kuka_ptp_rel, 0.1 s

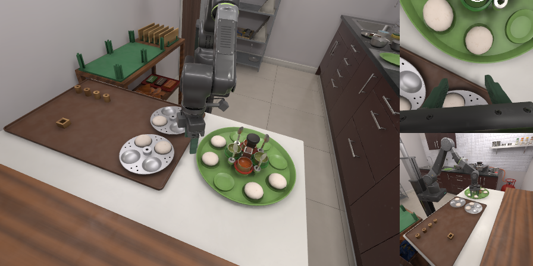R joints -2 50 77 0 53 75, 616 -47 77, 0 0 -100, 96 29 0, 66. Torso joints 423. Base. Camera 1092 -43 552, -74 4 -67, -4 99 10

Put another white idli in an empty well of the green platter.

PTP_REL {A1 2.20, A2 0.27, A3 0.15, A4 0.12, A5 -0.44, A6 -4.79}
